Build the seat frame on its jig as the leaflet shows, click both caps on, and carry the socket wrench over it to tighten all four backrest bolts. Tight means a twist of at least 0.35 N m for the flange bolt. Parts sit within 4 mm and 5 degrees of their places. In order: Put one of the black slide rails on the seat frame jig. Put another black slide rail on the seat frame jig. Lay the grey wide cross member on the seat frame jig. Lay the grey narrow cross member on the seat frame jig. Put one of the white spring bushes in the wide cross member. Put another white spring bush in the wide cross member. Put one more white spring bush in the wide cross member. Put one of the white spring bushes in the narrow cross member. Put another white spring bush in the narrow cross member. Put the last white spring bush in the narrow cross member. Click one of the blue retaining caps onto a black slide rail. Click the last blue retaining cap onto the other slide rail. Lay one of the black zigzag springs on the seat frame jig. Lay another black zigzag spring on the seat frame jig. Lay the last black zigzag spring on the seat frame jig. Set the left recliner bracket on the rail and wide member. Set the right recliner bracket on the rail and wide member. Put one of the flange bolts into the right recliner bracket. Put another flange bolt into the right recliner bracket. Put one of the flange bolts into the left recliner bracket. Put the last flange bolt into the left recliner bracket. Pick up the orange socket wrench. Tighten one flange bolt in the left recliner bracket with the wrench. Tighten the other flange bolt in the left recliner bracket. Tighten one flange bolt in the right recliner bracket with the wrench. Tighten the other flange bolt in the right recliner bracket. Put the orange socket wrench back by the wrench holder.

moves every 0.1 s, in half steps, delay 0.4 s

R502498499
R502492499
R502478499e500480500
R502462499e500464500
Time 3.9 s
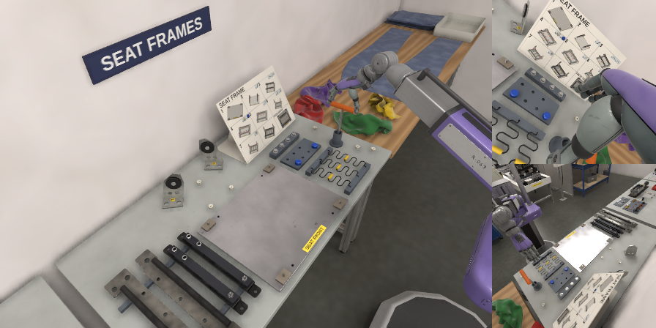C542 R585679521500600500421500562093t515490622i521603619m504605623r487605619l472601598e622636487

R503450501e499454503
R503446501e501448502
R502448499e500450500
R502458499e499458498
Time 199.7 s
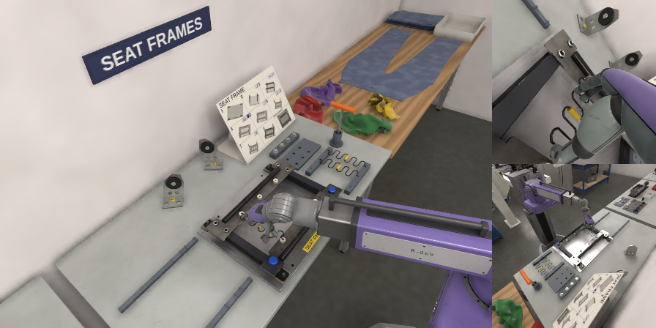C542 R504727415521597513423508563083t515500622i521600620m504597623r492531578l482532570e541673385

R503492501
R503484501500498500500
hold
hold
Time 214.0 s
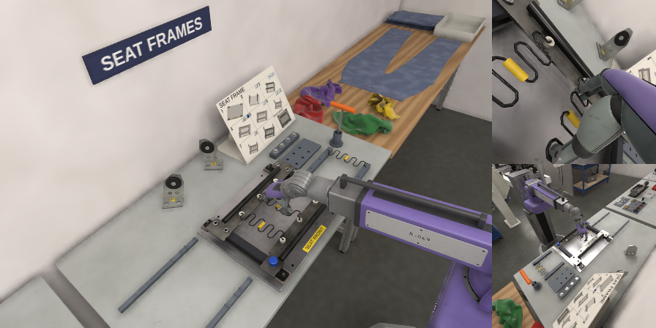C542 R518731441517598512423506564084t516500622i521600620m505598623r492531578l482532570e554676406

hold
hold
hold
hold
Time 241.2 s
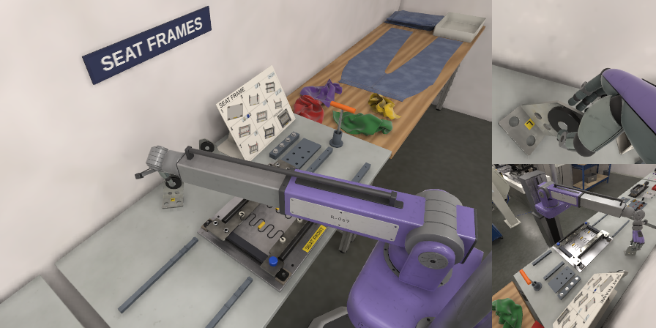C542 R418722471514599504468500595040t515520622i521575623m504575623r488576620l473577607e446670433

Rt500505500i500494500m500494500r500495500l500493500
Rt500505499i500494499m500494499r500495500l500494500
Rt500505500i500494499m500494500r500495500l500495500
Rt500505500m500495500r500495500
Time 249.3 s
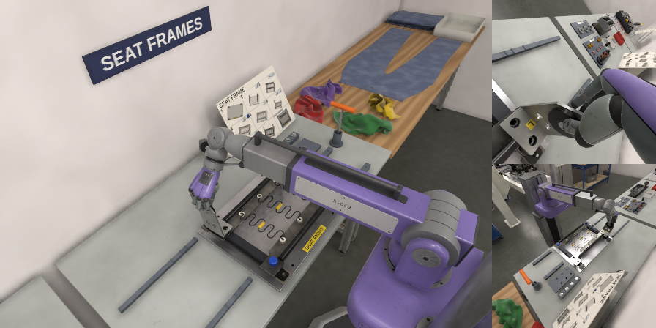C542 R461705421491599506456501410006t514537622i521560622m503557622r487554620l472556607e496655431

R504496500
R504500500
R504502500
R502502499
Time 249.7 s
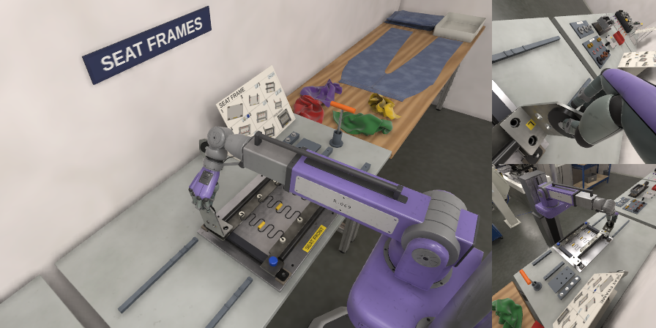C542 R461704421491599506456501410006t514537622i521560622m503557622r487554620l472556607e496655431

R502502499
R503506501
hold
hold
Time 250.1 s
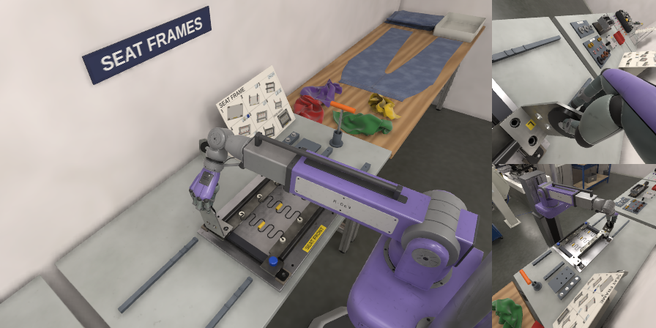C542 R461705421491599506456501410006t514537622i521560622m503557622r487554620l472556607e496655431

Rr502491496
hold
hold
R503502501t499530484i499482494m502488494r501494498
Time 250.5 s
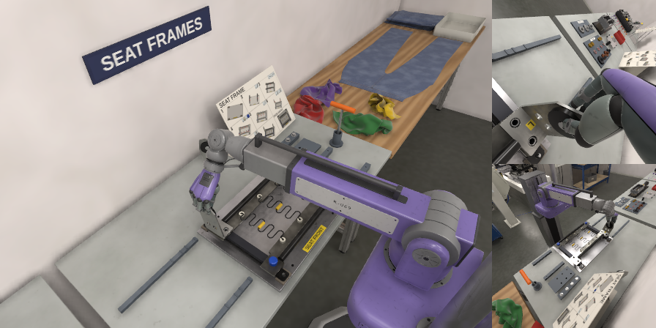C542 R461706421491599506455501410006t514537622i521560622m503557622r488554619l472556607e496656431

R503500501t499508497i500496499m501497499r500499500
Rt500499500i500501500m500501500r499500500
R501496502r499501500l500501500
R501486502t499500499m499501499l500502500
R501474502t499500499i500501500r500501500
R503460501t499497499i500503500m500504499r501504500l500504500
R503452501t500492499i500507500m501507500r501508499l500510500
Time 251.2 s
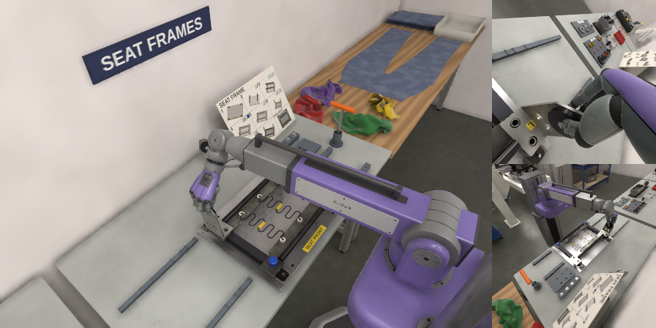C542 R461706421491599506456501410009t515536622i521561623m503558623r488555620l472556607e496656431

R504466500t500490500i500510500m501510500r500514500l500511500
R502486499t501490501i500511501m501511501r500509499l499514500
Ri500507500r500510500l500510500
Ri500503500r500506500
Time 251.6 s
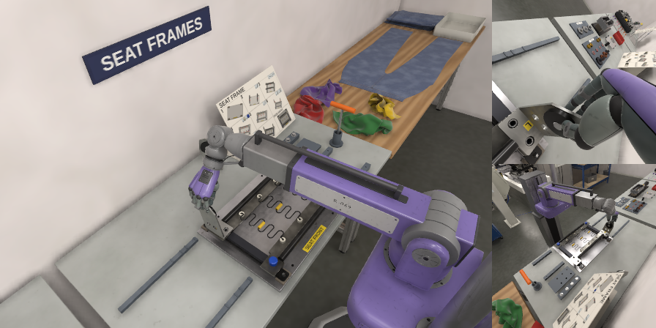C542 R461702421491599506456501410012t514534621i521563623m502560622r487557620l472558607e496653431

R503498501i500499500
R493494508501506502500t500498500i499500500m501502500r500503500l501502500
R476488518502520504500t500498500r500502500
R456482531505536504500i500501500m500502500r500502500
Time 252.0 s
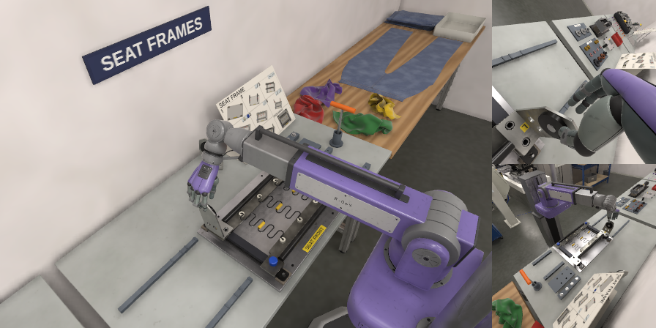C542 R461698421491599506456501410033t515524622i521574623m503570622r488568619l472571608e496649431

R439476547505548504500m500501500
R434476563506558503500
R438480578507564501500
R448484588507566496500
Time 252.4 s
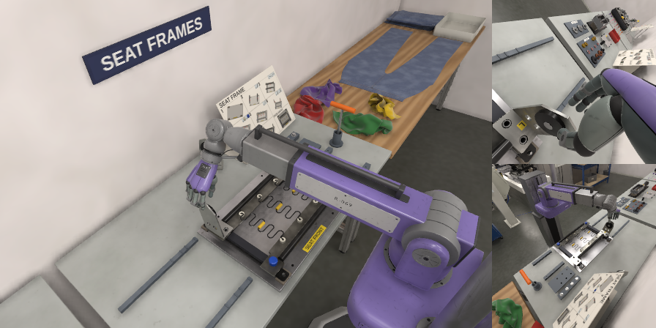C542 R459697422491599507453501412037t515521622i521574623m504574623r488574619l472576607e495648432

R457488596505566493500
R466494601502566492500
R473498608499566489500
R482504613497566490500
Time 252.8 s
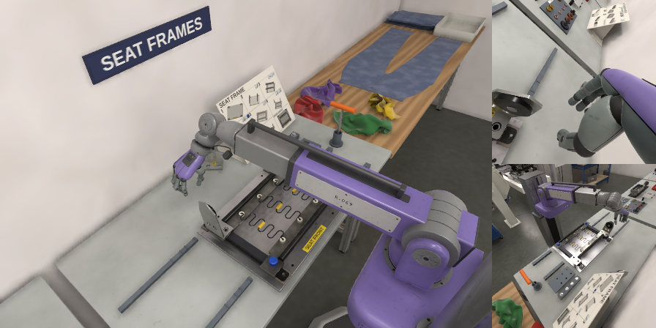C542 R446693435494599514422504438040t515520622i521575623m504575623r488575619l473577607e489645435

R491508612496568493500
R501512609496568497500
R508514607496568500500
R515518606497568504500
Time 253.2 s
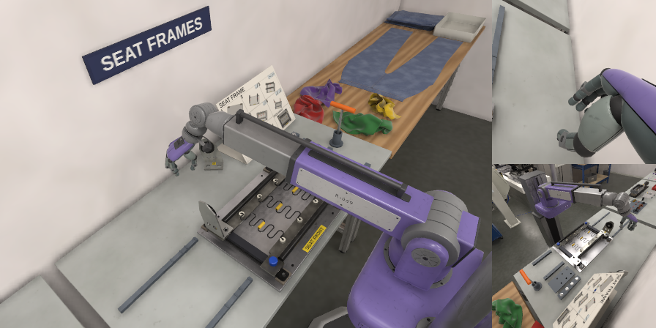C542 R438692455508599514403511479040t515520622i521575623m504575623r488576620l473577607e481642444

R521522605498568505500
R526524602502568508500
R530526600503568510500
R531526599506566511500
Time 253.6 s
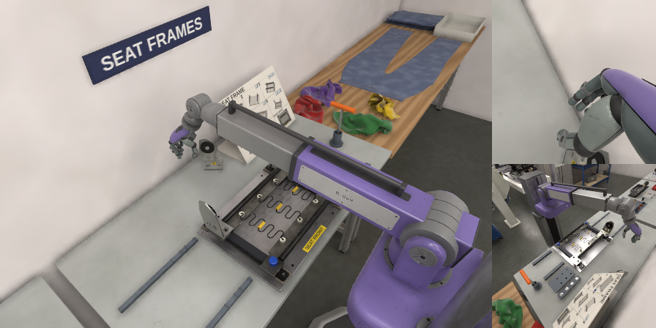C542 R437695476516599504404514525040t515520622i521575623m504575623r488576620l473577607e477643456

R532528596506566511500
R533530594508566510500
R529528587509562509500
R522524570508552507500
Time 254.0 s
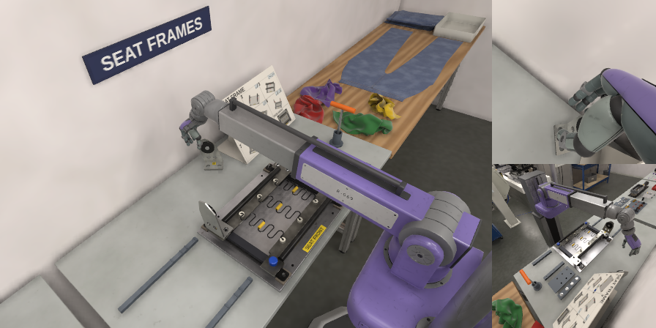C542 R441700497511599496426511566040t515520622i521575623m504575623r488576619l473577607e478648467

R516522550507540505500
R509516529505526502500
R505508513
hold
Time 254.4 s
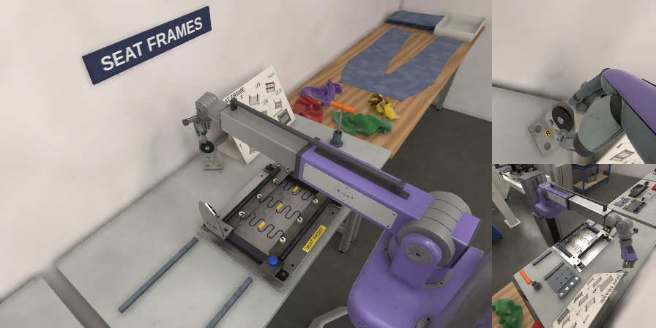C542 R446706516503600497461504592040t515520622i521575623m504575623r488576620l473577607e478655476

hold
hold
R500518500
R500540500
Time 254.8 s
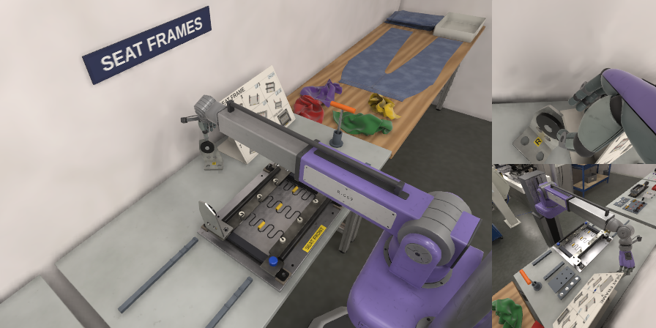C542 R448709523500600500481500598040t515520622i521575623m504575623r488576620l473577607e476659480

R500548500
R502538499
R502530499
R502522499
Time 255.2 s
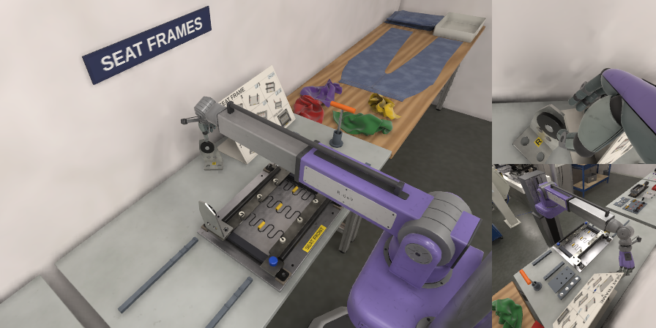C542 R448712523500600500481500598040t515520622i521575623m504575623r488576619l473577607e476660480

R502510499
hold
hold
R503498501t500502500i500497500m500498500r500498500l500498500
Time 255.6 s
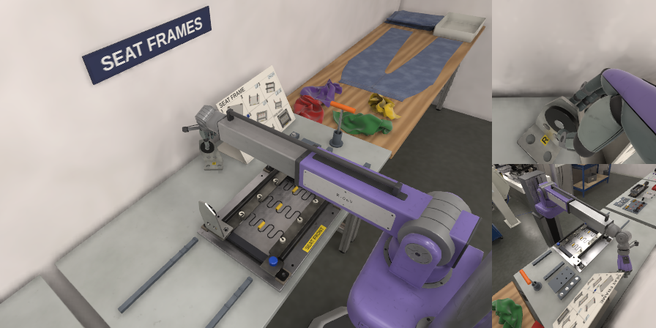C542 R448720523500600500481500598040t515520622i521575623m504575623r488576620l473577607e475668480

Rt500505500i500494500m500495500r500495500l500495500
Rt500505500i500494500r500495500
R502498499t500505500i500494500m500495500r500495500l500495500
Rt500504500i500494500m500495500r500495500l500493500
Rt500504500i500494500m500495500r500495500l500493500
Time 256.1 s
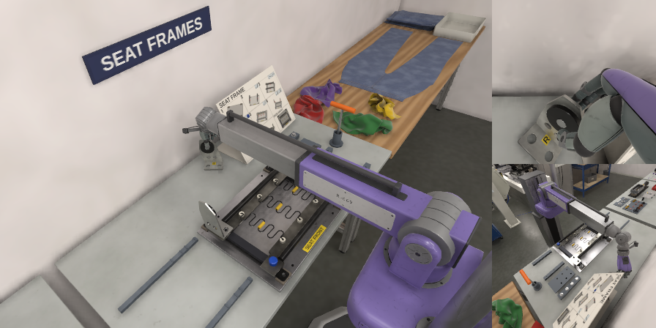C542 R448721523500600500481500598038t515521622i521574623m504574623r488575619l473576607e475669480

Rt500504500i500494499m500495500r500495500l500494500
Rt500504500i500494499m500495500r500495500l500495500
Rt500504500i500495499m500495500r500495500
Rt500505500i500501500m500495500r500495500l500497500
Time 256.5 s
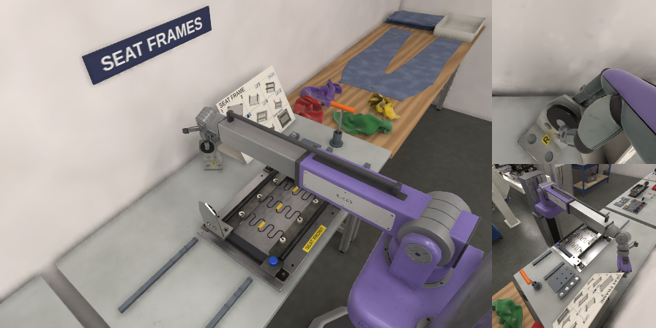C542 R448721523500600500481500598025t515527622i521566623m504568623r488568619l473568607e475669480

Rt500505500m500495500r500495500l500498500
Rt500505500m500495500r500495500l500498500
Rt500505500i500501500m500495500r500495500l500498500
Rt500501499i500501500m500499499l500497500
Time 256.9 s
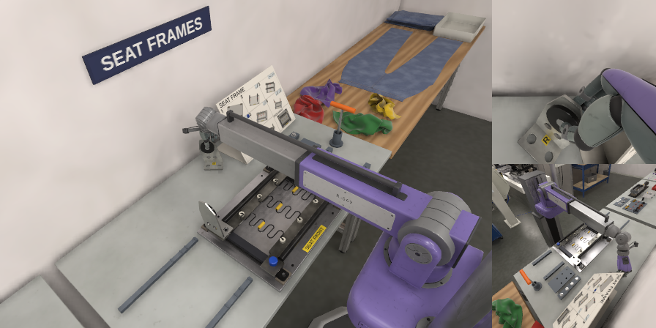C542 R448721523500600500481500598016t515531622i521562623m504562623r488562620l473562607e475669480

Rt502519492i499491498m500494497r500499500
Rt505535479i499480494m501488494
Rt508545467i499473489m501483491r500497498
Rt507542469r501495498
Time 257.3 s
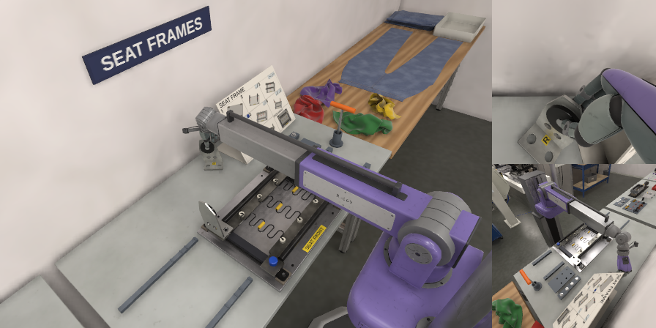C542 R448721523500600500481500598011t515535623i521564623m504558624r488556620l472560607e475669480

Rt507542470i499473489m500482491r501491496l500499500
Rr501492497
hold
Rt503542469m495482490r500497499
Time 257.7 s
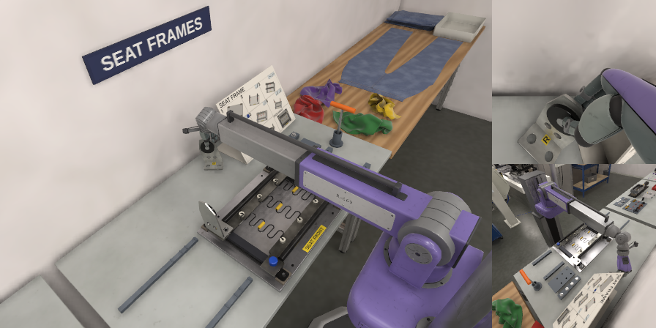C542 R448721523500600500481500598006t516539621i520562622m505559623r487556619l472558607e475670480

R505486497
R511464494500502500500
R529444482500508500500
R552440462498518501500
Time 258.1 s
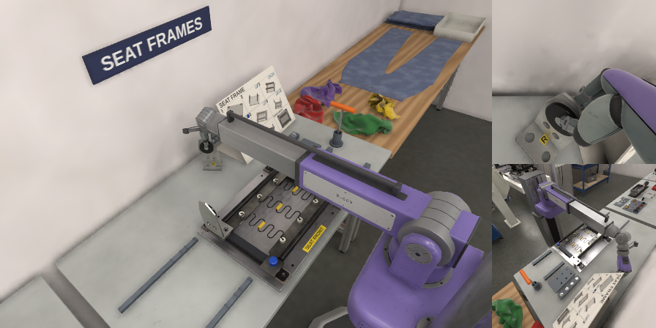C542 R448721523500600500481500598006t520538621i522561622m510558623r488552618l472557607e475670480

R577444453498528501500t503541470r501497499
R593452462499532498500
R607458478499534498500
R611464487499536498500
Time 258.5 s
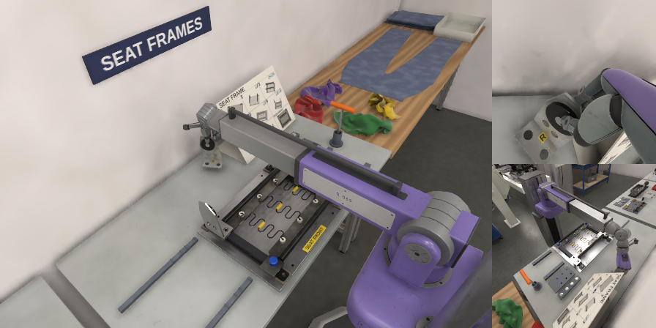C542 R451715521500600500484500599006t519539621i521562622m506558623r488552618l472557607e477665478

R612464489499536498500t502541470m499481490r500498499
R613466490499534498500
R613468490499532498500
R612470489499530498500t502541471m502484492
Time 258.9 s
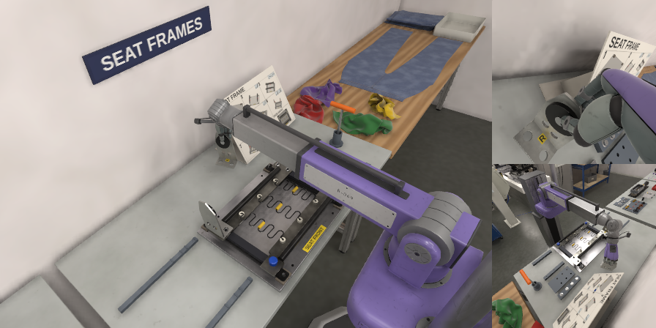C542 R470707514500600499507501600006t519539621i521562622m506558623r488552618l472557607e489657470

R615472485499526498500
R615476480499520498500
R611482478502516499500
R606490476502512499500t501541471i499472489m503483491r501497499
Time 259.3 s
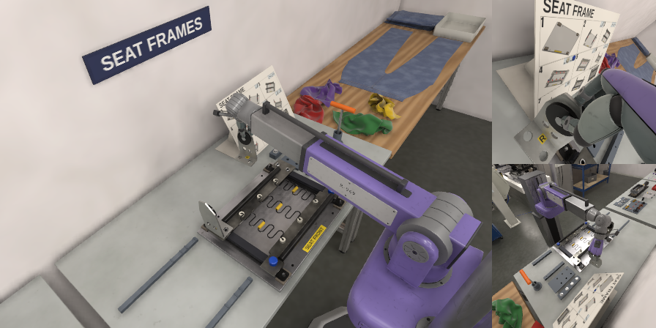C542 R493701512500600499529501596005t519539621i521562622m502557623r488552618l472557607e504652467

R591500480500508500500
R572508486500504500500
R544510492
hold
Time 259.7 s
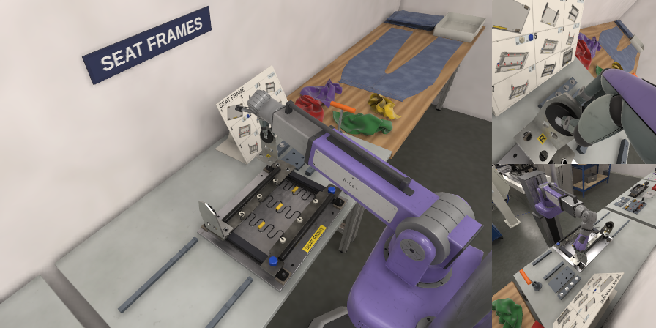C542 R515698508500600500542500591005t518539621i521562622m502557623r488552618l472557607e521649463

R504498498t500541471r500498499
hold
hold
hold
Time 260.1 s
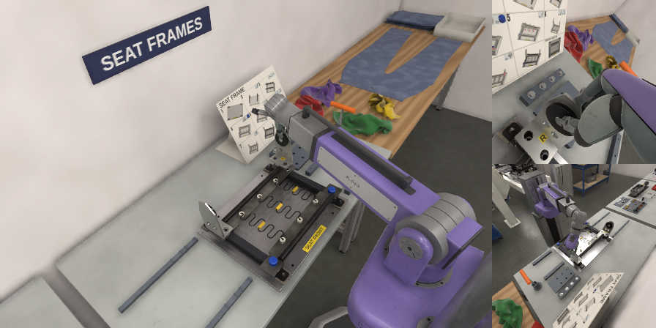C542 R527700505499600500544500590005t518539621i520562623m503557623r488552618l472557607e533651459

hold
hold
R503494496t500541472i499472488m502482490r501496499
hold
hold
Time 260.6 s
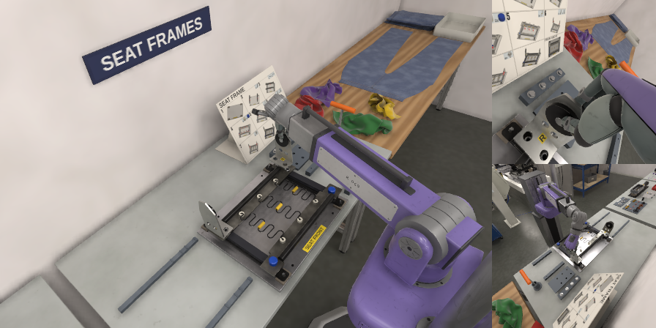C542 R527700505500600500544500590006t517539621i520562623m503557623r488553619l472557607e533651459

Rt500542471i498475490r500499499
hold
R502496499499502498500
R504498503495508491500i499475489r501493497
R507504505491514484500
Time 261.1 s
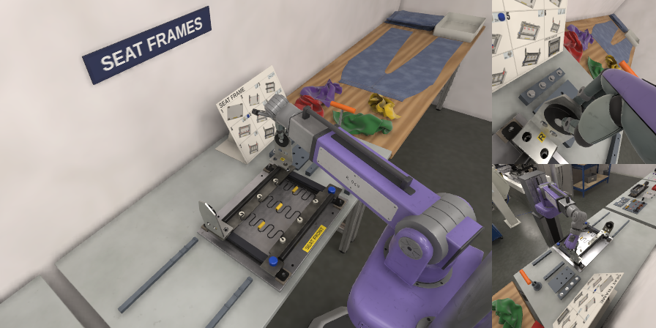C542 R527700505500600500544500590006t517538621i522560622m504558623r488553619l472557607e533651458

R505512504492512486500
R501518497m501480489r501496499
R500510496
R501500497500500500500
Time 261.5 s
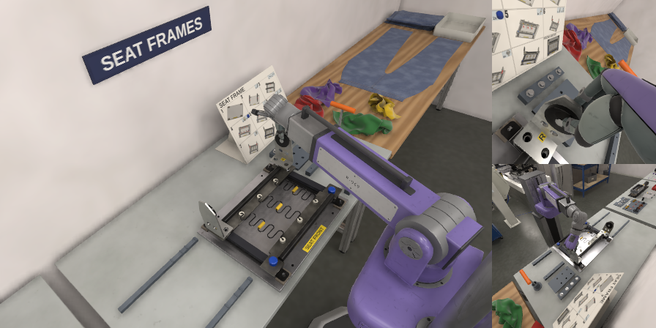C542 R527700505501600499545500589006t515538621i520560622m504558623r487555619l472557607e532652459

Rr501500500
Rr500501500
hold
R502496499m502479488r500499500
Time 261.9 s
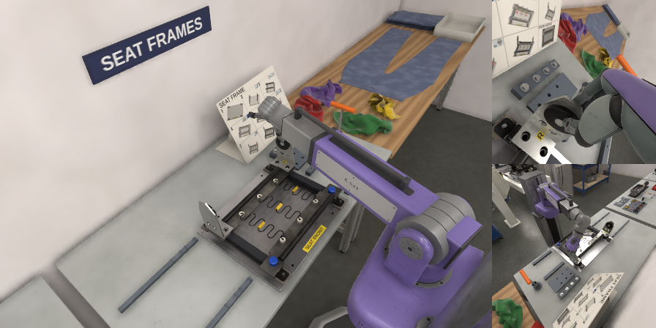C542 R528704505508600495551500586006t515538621i521560622m504559624r488552618l472557607e528655462

R501502497t502541472r501496499
R503506496
R503510496r501499500
R502494499
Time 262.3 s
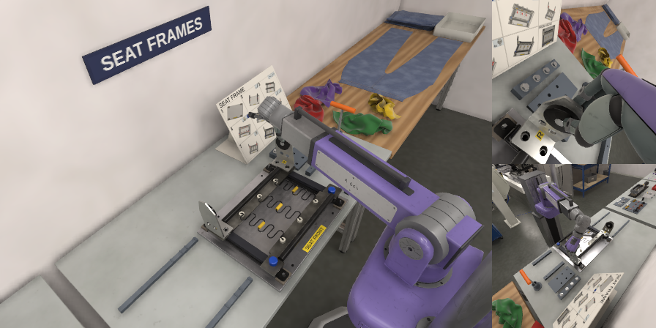C542 R528704506508600495551500586006t514538621i521560622m503559624r488553619l472557607e528655462

R500488500t502541472i499474489r500502501
hold
hold
hold
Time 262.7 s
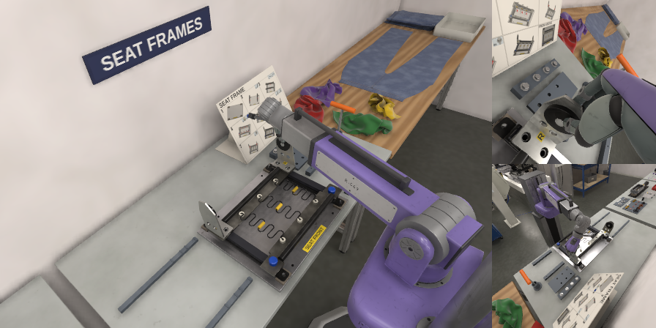C542 R528705505509600495551500586006t515538621i521561622m503559624r488552618l472557607e528656462

hold
R501492497500500500500i500474489m503478487
R499490498501504497500
R497488499499508494500
R497490499
hold
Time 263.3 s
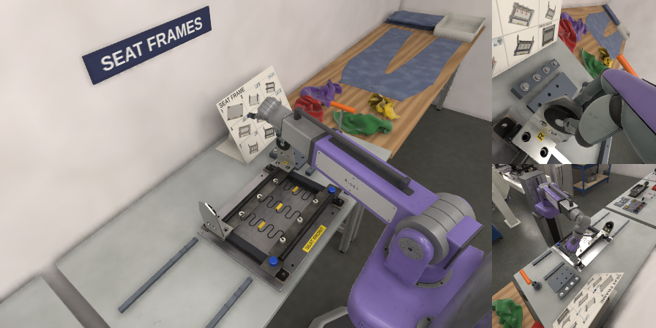C542 R528705505509600495551500586006t514538621i520560622m503559624r488552619l472557607e528655462

hold
hold
R502498499
R502500499
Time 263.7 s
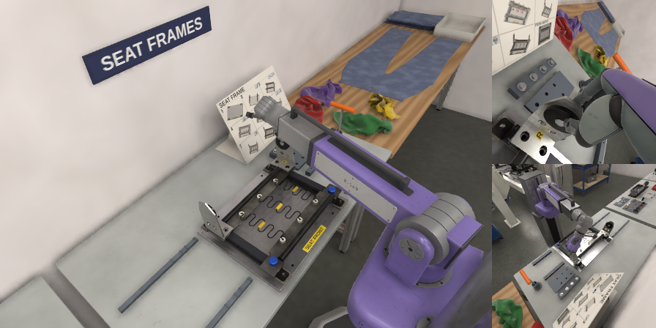C542 R527704505511599494554499584006t514538621i521560622m503559624r487553619l472557607e525654463

R502504499
R502504499
R502506499
R502506499500500500500
R501504497t504540472m503477486r500502501
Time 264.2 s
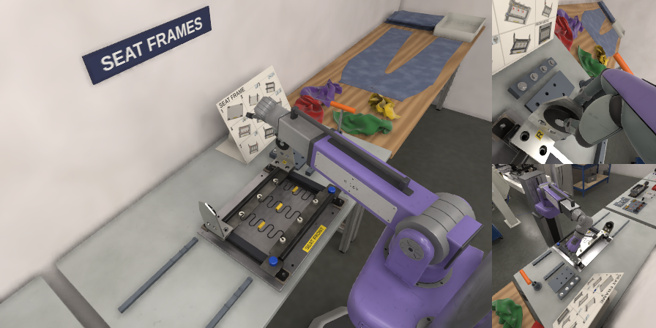C542 R527704505511599494554499584006t514538621i521560622m503559624r487553619l472557607e525655463

hold
R502498499500500500500
hold
hold
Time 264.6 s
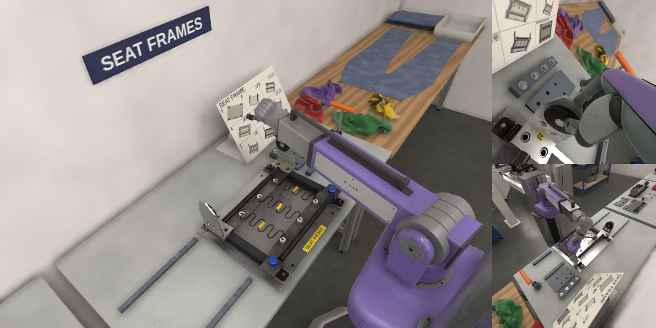C542 R528706506512599494554499584006t514538621i521560622m503559624r488552619l472557607e525657463

R504500498t501533482i499480493m502482491
Rt500512495i500493498m501494497r500501500
R502498499t500499500i500501500m501500500
R502496499m502501500l500501500
R502488499i500501500m501501500r500502500l500502500
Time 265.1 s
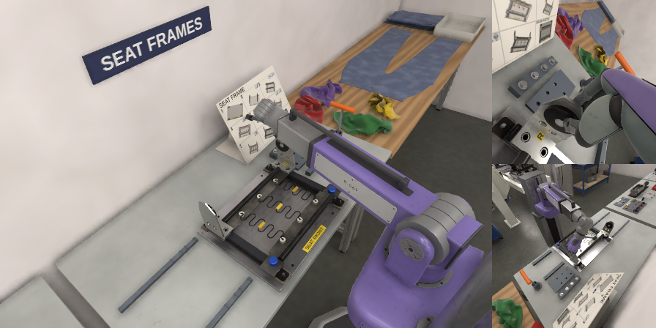C542 R527706505512599494554498584006t514538621i521560622m503559623r488552619l472557607e525657463

R502478499t499500500r500503500
R502466499t500498499i500502500m501503499r500504500l500504500
R502454499t500492499i500508500m500507499r500509501l500508500
R509450500t500489499i500512500m500509499r500510500l499511500
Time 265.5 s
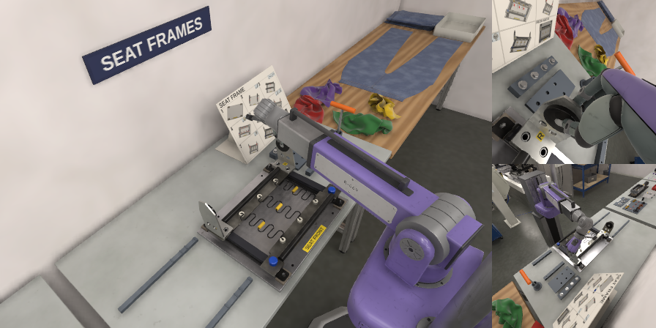C542 R528706505512599494554498584010t515536622i521562622m503560624r488552618l472557607e525657463

R516454500t500488501i500514501m500510500r500514501l499512500
R514470501r500512500l500509500
Ri500504500l501504500
Rt501499500
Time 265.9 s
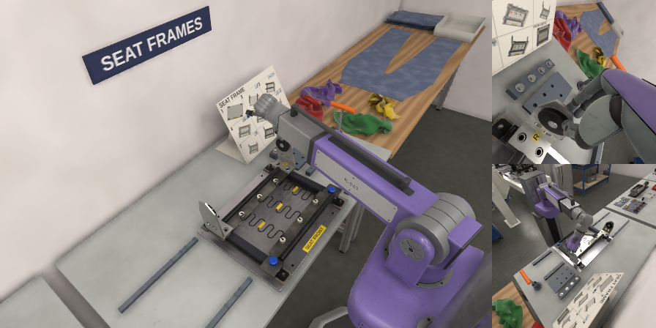C542 R528701505512599494554498584013t514535621i521564622m504562623r488556619l472560607e525651463

Ri500498500l501500500
Ri500498500
Ri500497500l500501500 B496500500
Ri500497500l500501500 B483500500
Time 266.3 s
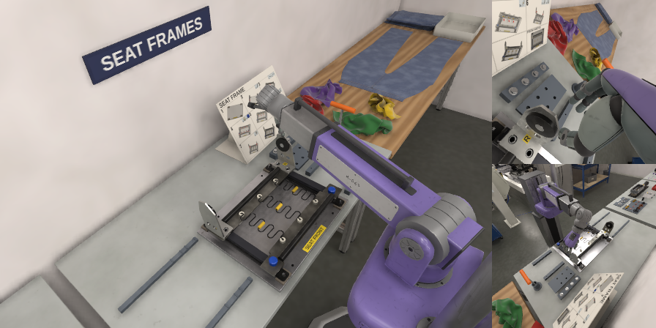C542 R530694506512599494554499584038t514522622i521578623m504573623r488572619l472574608e527646463

Ri500497500l500501500 B467501500
Rl500501500 B458501500
B460501500
B470500500
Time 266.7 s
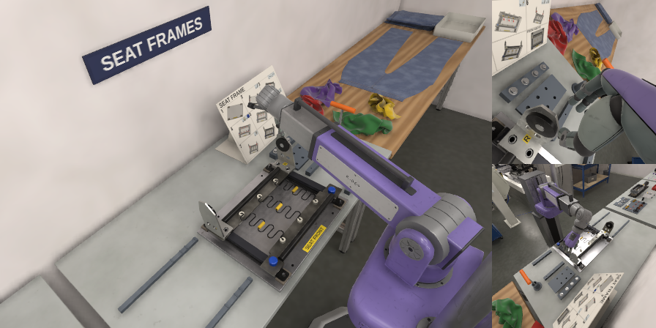C542 R530694505512599494554499584037t515522622i521576623m504573623r488573619l473574608e527646463

hold
hold
hold
hold
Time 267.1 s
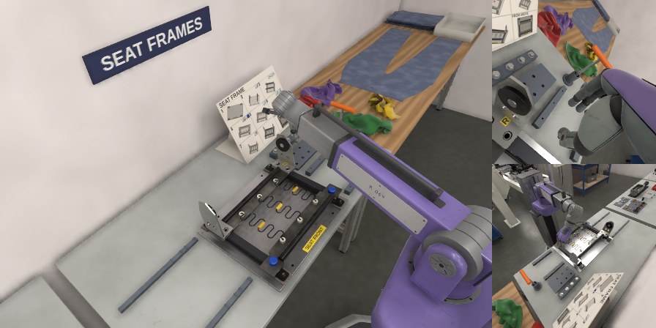C542 R543693494512599494554498584036t515522622i521573623m504573623r488573619l473575608e539646453

hold
hold
Rt500495501i500506500m501495498r500498500
Rt500484502i498517499m501483490r500487496l501492500
